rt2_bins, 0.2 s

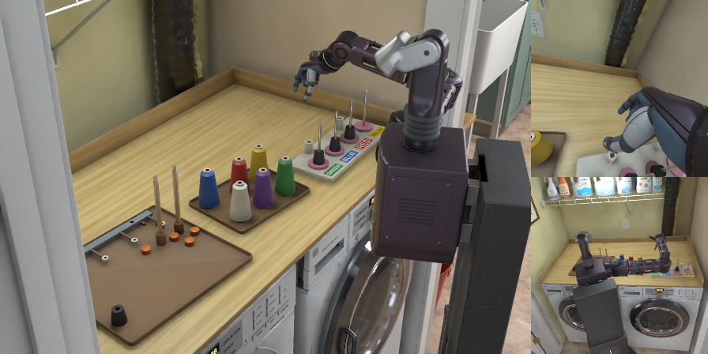R 354 -594 217, 32 19 -93, 56 -83 2, 29, tips 12 11 104, 12 68 105, 5 36 62, -8 34 56, -18 33 50. Base. Camera 107 1213 1054, 16 -84 -52, -98 -19 0

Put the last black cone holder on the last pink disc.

0 152 157 136 129 129 152 163 128 128 128 128 128 128 128 128 128 128 128 128 128 128 128 128 128 128
